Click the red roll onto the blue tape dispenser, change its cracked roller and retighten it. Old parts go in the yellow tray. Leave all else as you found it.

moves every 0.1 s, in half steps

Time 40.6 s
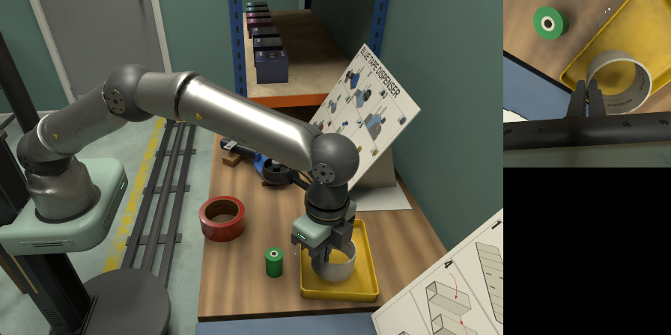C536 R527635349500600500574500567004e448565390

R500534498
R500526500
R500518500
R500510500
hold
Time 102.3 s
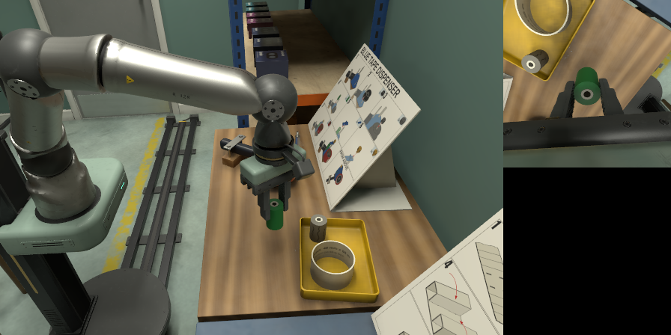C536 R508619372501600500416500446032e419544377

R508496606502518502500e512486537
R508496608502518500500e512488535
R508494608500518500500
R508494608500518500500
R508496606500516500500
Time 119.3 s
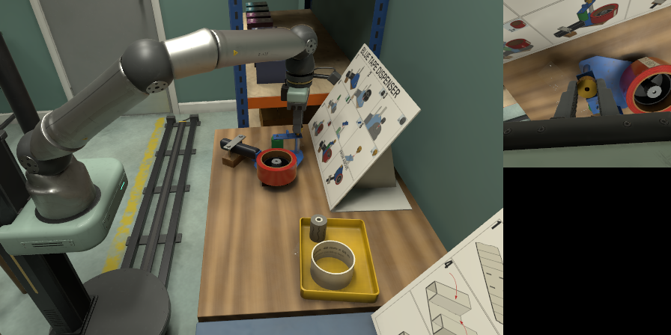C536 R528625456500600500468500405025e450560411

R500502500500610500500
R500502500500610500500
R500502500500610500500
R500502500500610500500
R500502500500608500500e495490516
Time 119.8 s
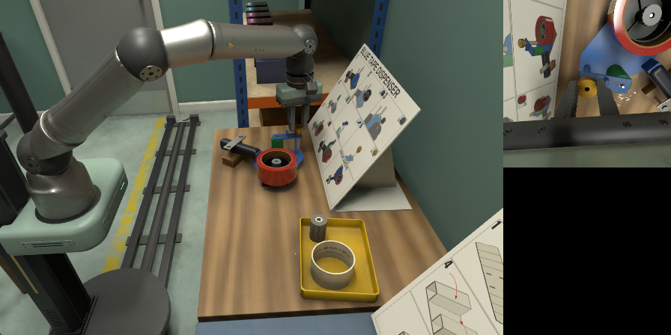C536 R528625456500600500402500481025e448556416

R500502500500608500500
R500502500500610500500
R500502500500610500500
R500502500500608500500
R500502500500608500500
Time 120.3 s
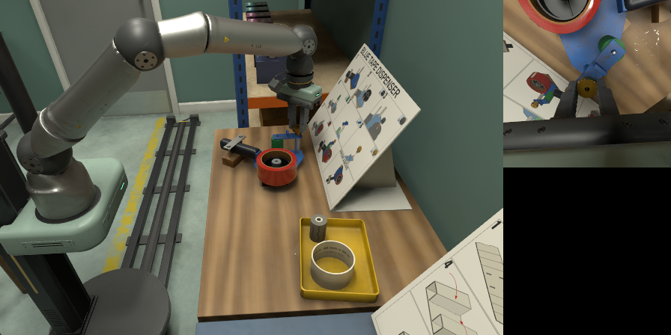C536 R528625456500600500433500575025e445553422

R502502500500610500500
R502502500500610500500e497496516
R502502500500608500500
R502502500500608500500
R502502500500610500500
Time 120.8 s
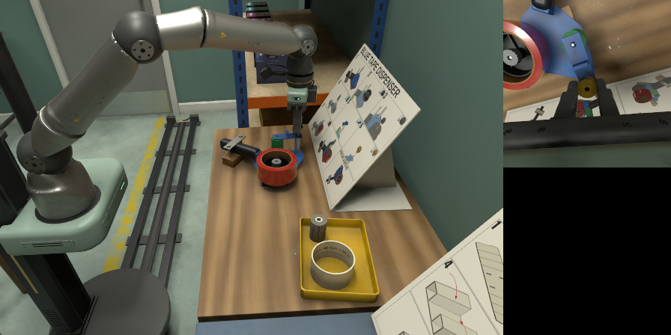C536 R528625456500600500531500595025e444551427

R502502500500610500500
R502502500500608500500
R502502500500608500500
R500502500500610500500
R500502500500610500500
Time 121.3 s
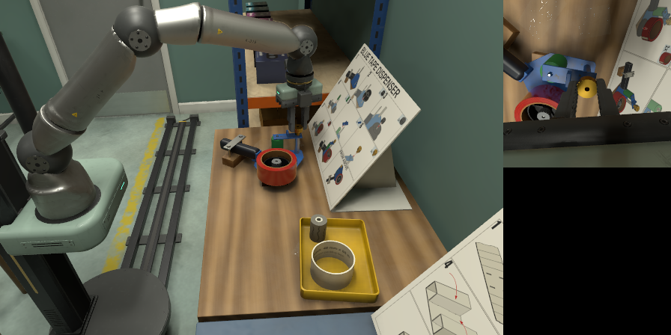C536 R528625456500600500598500521025e442550434

R500502500500608500500e497498516
R500502500500608500500
R500502500500610500500
R500502500500610500500
R500502500500604500500
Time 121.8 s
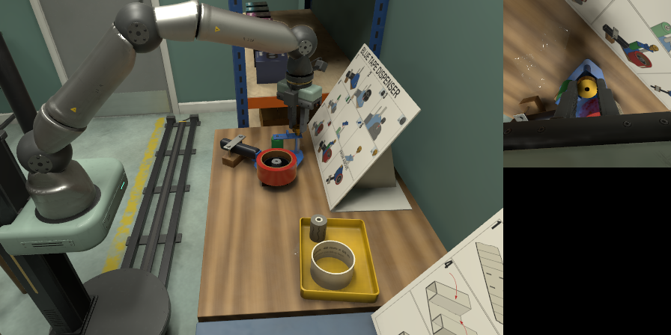C536 R528625456500600500567500426025e441550439

R500502500500578500500
R500502500500552500500
R500504498500538502500e497506526
R500506498500536502500e493514558
R500506498500536502500e490528583
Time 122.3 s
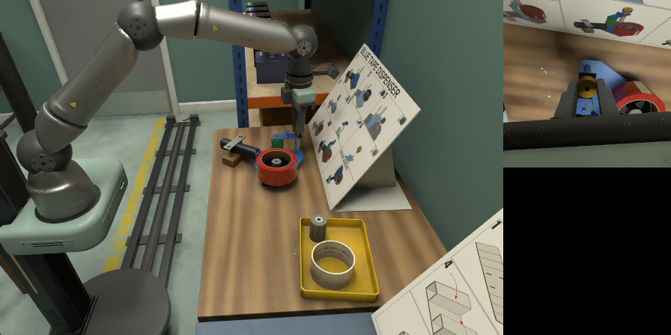C536 R528625456500600501519501402025e439551448

R500504500498534500500e490536585
R500502500e495526554
R500502500498504500500
hold
hold
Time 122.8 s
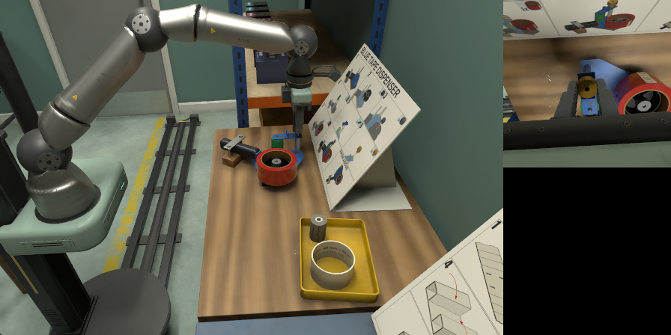C536 R528625456500600500504500400025e438556459

R500502500500500500511
hold
hold
hold
R500500500500490500500
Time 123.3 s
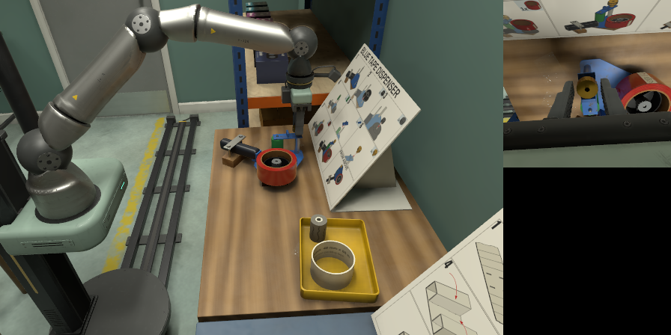C536 R528625456500600500505500400036e438556459

R500500500500450500500
R500500498500410500500
R500500500500394500500
R500500500500390500500
R500498500500390498500
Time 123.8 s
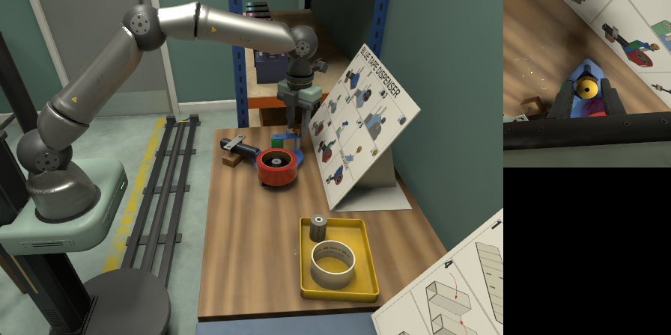C536 R528625456500600500580500440036e439554455

R500498500500392500500
R500500500500392500500
R500500500500390500500
R500500500500392500500
R500502500500392500500
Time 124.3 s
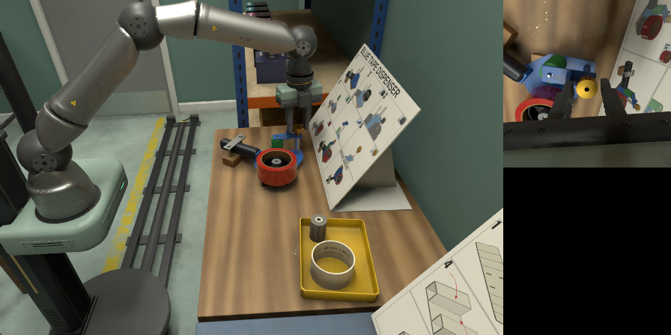C536 R528626456500600500592500539036e439551448

R500500500500390500500
R500498500500392502500
R500500500500392502500
R500500498500390500500
R500498500500390500500
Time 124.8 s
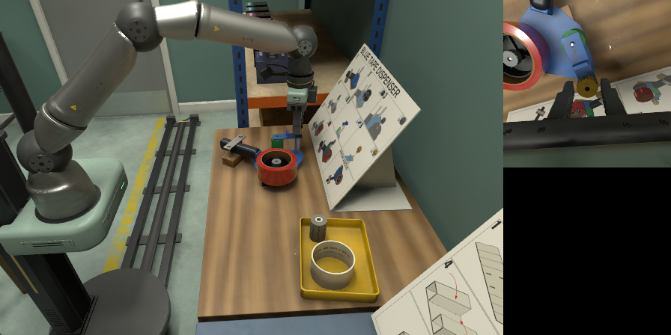C536 R528625456500600500512500599036e440550442

R500500500500392500500
R500502500500392500500
R500500500500392500500
R500500500500392500500
R500500500500390500500e503500486
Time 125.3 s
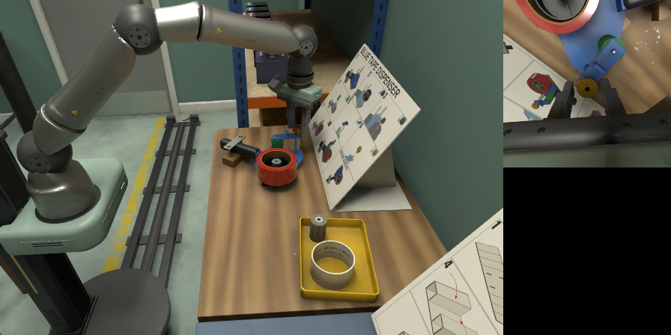C536 R528625456500600500415500552036e442550435

R500500500500390500500
R500500500500392500500
R500500498500392500500
R500500500500392500500
R500502500500392500500
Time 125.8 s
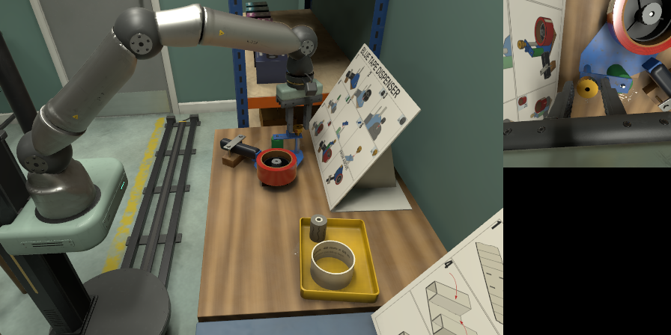C536 R528625456500600500407500462036e443550430

R500500500500390500500
R500500500500390500500
R500500500500392500500
R500500500500392500500
R500500500500398500500
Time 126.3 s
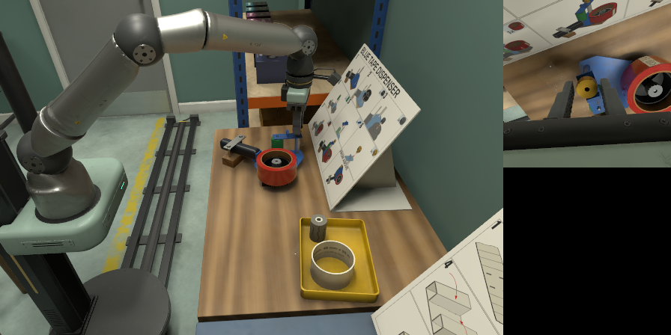C536 R528625456500600500494500400036e445552423

R500500500500424500500
R500500500500450500500
R500500500502462500500
R500500500500464500500
R498502502500464500500e516522463
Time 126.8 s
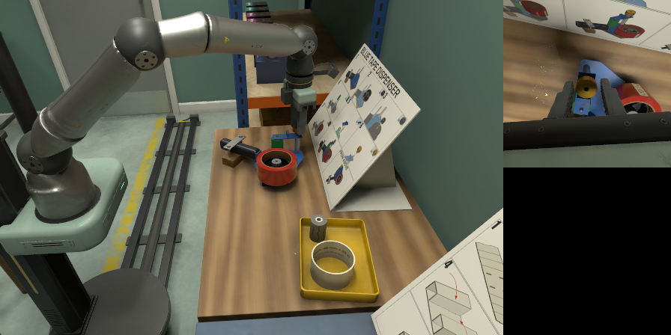C536 R528625457500600500532500405036e446553421

R500502502500468500500e525536439
R502498494500484500500
hold
R500500502
R502502500500500500464
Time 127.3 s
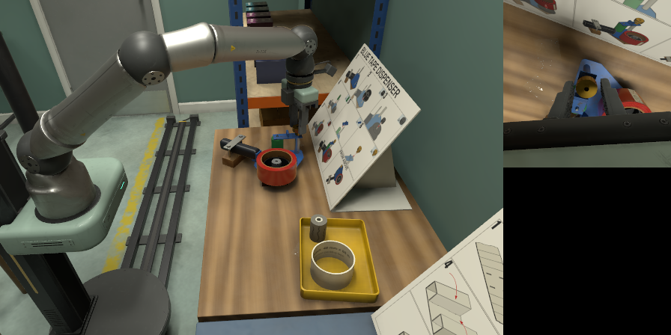C536 R528625456500600500542500409036e449557414

hold
hold
hold
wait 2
R500500500500546500500
R500500500500594500500e495494510
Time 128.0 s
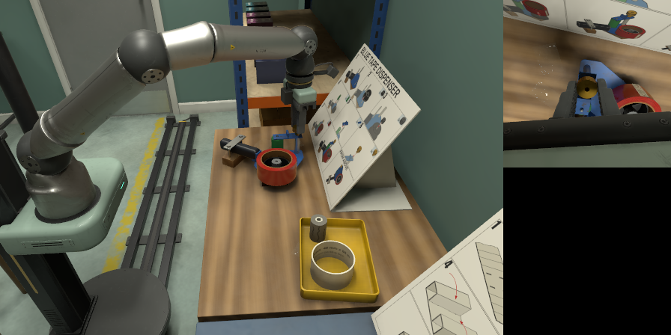C536 R528625456500600500519500402027e449557414

R500500500500608500500
R500500500500608500500
R500500500500610500500
R500500500500610500500
R500500500500608500500
